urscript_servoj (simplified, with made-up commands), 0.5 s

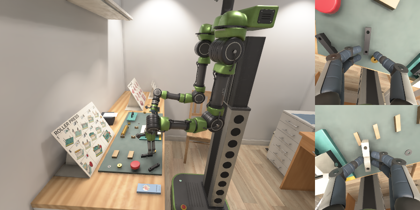R joints 2 -7 105 39 -87 104, 434 -164 896, 0 0 -100, -25 -97 0, 17, tips 0 -17 145, 12 16 146, -12 16 146. L joints 15 -6 105 40 -96 97, 433 241 907, 0 0 -100, 27 -96 0, 28, tips 0 23 146, 12 -22 147, -12 -22 147. Torso joints 750. Base. Camera 378 1008 1510, 2 -93 -37, -100 -4 3
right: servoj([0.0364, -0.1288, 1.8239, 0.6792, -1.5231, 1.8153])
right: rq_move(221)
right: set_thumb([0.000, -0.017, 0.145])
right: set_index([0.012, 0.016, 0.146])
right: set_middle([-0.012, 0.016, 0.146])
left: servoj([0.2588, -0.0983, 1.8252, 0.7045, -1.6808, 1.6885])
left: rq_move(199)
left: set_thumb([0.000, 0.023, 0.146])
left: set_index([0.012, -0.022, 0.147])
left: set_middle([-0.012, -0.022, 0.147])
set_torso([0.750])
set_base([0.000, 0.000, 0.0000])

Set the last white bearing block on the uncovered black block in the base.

right: servoj([0.0027, -0.1251, 1.9432, 0.6738, -1.5975, 1.9072])
right: rq_move(255)
right: set_thumb([0.000, -0.004, 0.141])
right: set_index([0.012, 0.007, 0.144])
right: set_middle([-0.012, 0.005, 0.143])
left: rq_move(198)
left: set_middle([-0.012, -0.021, 0.146])
set_base([0.000, 0.000, -0.0001])
